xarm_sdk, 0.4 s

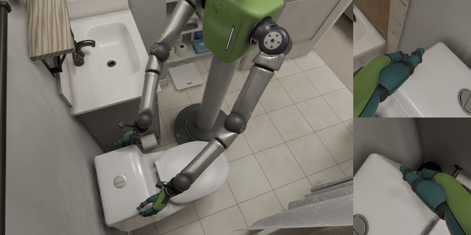R 705 78 312, 56 53 -64, 8 -80 -59, 17, tips 69 88 87, 29 115 117, 6 124 124, -19 117 118, -42 99 102. L 755 310 313, 37 -67 -64, -69 -66 29, 18, tips 69 -87 86, 30 -116 117, 7 -125 123, -19 -119 117, -43 -99 102. Camera 759 495 1364, -31 -36 -88, -79 61 3
right.set_servo_cartesian([705.2, 78.2, 312.0, -137.2, -29.5, -18.5])
right.set_gripper_position(150)
right.move_thumb(68.8, 87.7, 86.6)
right.move_index(29.4, 115.5, 116.9)
right.move_middle(6.1, 123.8, 123.9)
right.move_ring(-19.0, 116.7, 118.5)
right.move_little(-42.4, 98.8, 102.3)
left.set_servo_cartesian([755.1, 310.4, 312.9, 155.4, -44.9, -28.5])
left.set_gripper_position(162)
left.move_thumb(68.6, -87.3, 86.3)
left.move_index(30.3, -115.8, 117.5)
left.move_middle(7.0, -125.4, 123.1)
left.move_ring(-19.1, -118.8, 117.3)
left.move_little(-43.1, -99.0, 102.3)

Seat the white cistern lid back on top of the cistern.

right.set_servo_cartesian([704.4, 100.0, 317.2, -133.2, -31.0, -20.4])
right.set_gripper_position(7)
right.move_thumb(69.0, 87.5, 86.7)
right.move_index(29.3, 112.3, 118.9)
right.move_middle(5.4, 109.2, 129.2)
right.move_ring(-17.3, 94.2, 125.0)
right.move_little(-34.9, 80.1, 107.8)
left.set_servo_cartesian([750.9, 290.7, 306.0, 151.7, -46.6, -27.9])
left.set_gripper_position(23)
left.move_thumb(68.7, -87.3, 86.2)
left.move_index(30.3, -115.4, 117.7)
left.move_middle(12.3, -90.4, 131.7)
left.move_ring(-17.4, -83.4, 125.1)
left.move_little(-42.6, -98.3, 102.7)
